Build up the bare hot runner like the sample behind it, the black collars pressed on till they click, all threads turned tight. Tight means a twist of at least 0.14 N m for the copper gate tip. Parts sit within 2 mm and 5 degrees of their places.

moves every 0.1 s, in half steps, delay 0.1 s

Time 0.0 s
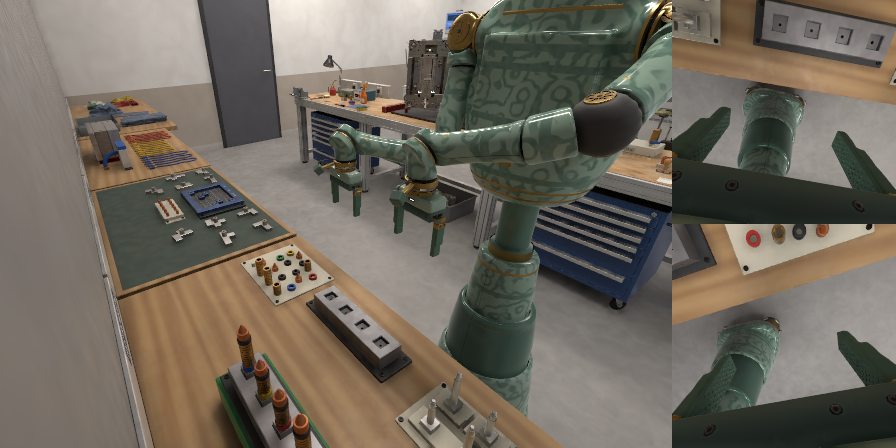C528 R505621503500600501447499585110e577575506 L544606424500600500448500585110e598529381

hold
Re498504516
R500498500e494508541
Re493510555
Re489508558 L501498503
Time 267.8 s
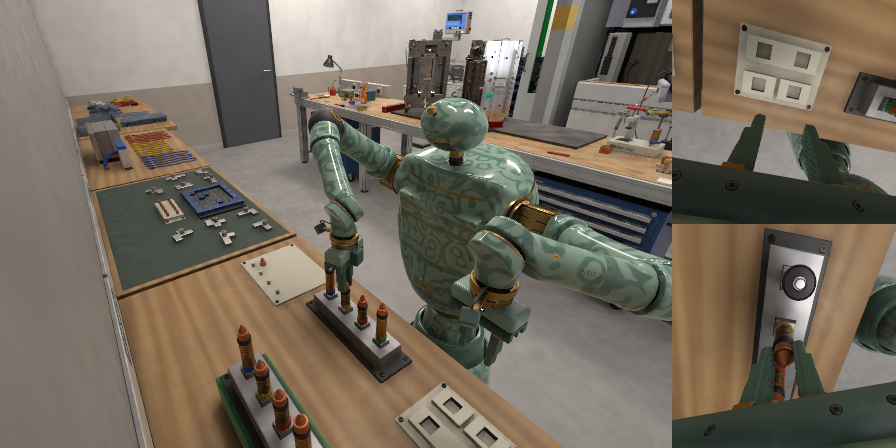C528 R502641429501600500562500579022e492552492 L558621357500600500443500582040e628585349

R500502500499524502500
hold
hold
hold
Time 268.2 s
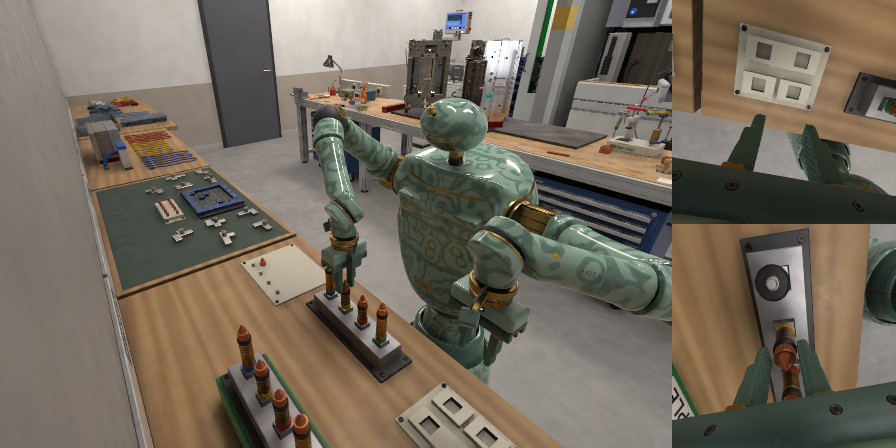C528 R502642429500600500576500565029e495550491 L558621357500600500443500582040e628585349

hold
R502498501500452500500
R502498501500406500500
R501500503500390500500
R500500500502390501500
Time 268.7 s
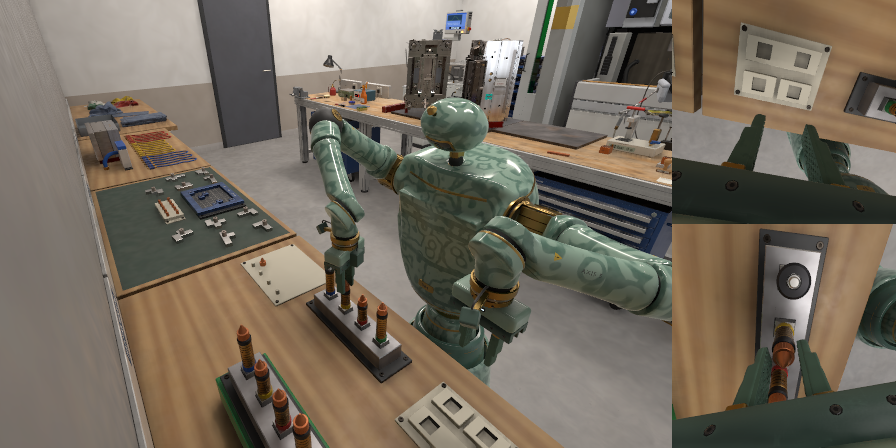C528 R502642429500600500550500587029e491553492 L558621357500600500443500582040e628585349

R500500500502388501500
R500500500500388500500
R502500501500390500500
R502500501500390500500
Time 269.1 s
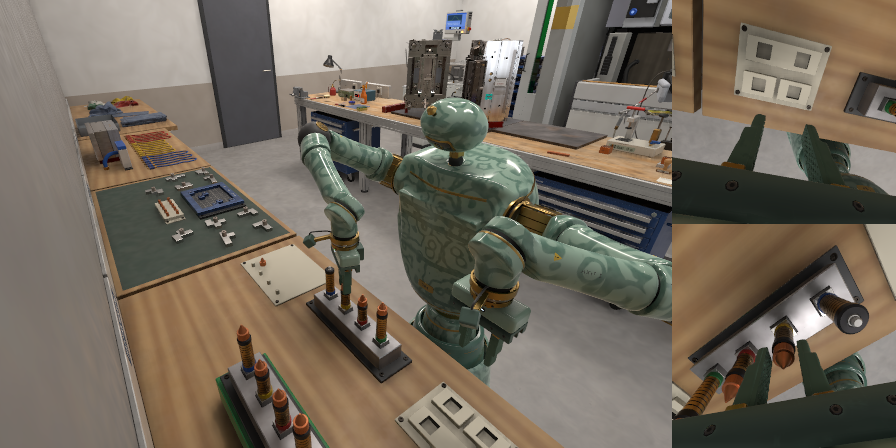C528 R502642429500600500469500595029e483563494 L558621357500600500443500582040e628585349

R502498501500388500500
R500498500502388501500
R500500500502390501500
R502500501500390500500
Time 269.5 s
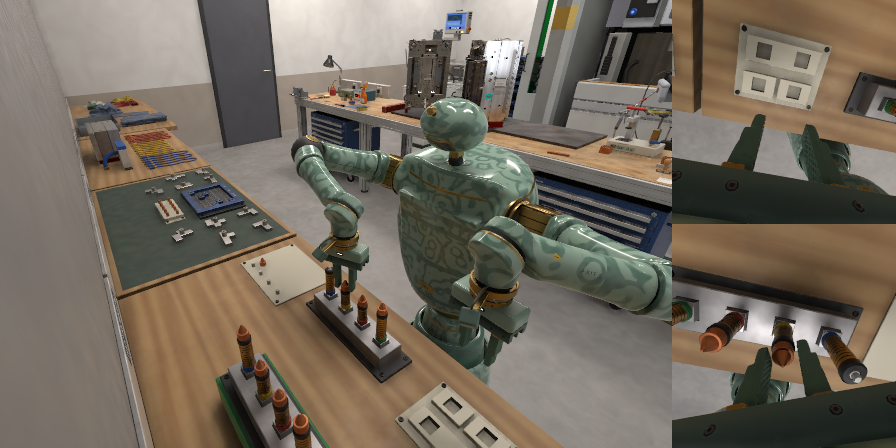C528 R502642429500600500409500541029e478573495 L558621357500600500443500582040e628585349

R502500501500388500500
R502500501499388502500
R500498500499390502500
R500498500500390500500
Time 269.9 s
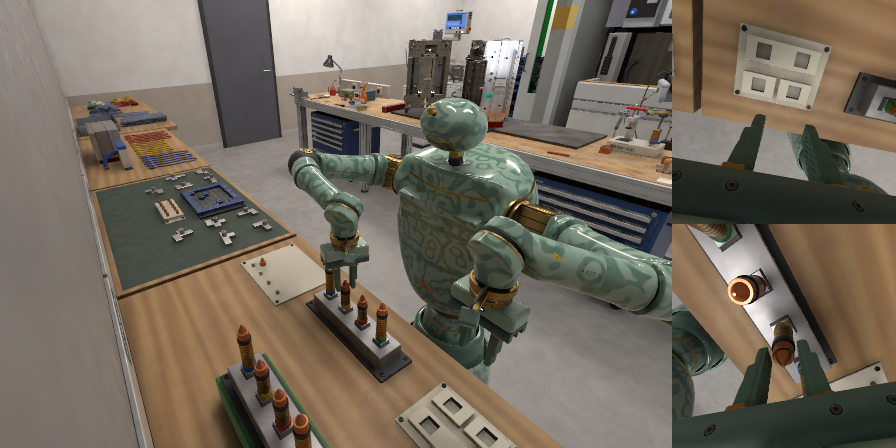C528 R502642429500600500408500460029e475582495 L558621357500600500443500582040e628585349

R502500501500388500500
R502500501499388502500
R502500501499390502500
R502500501502390501500
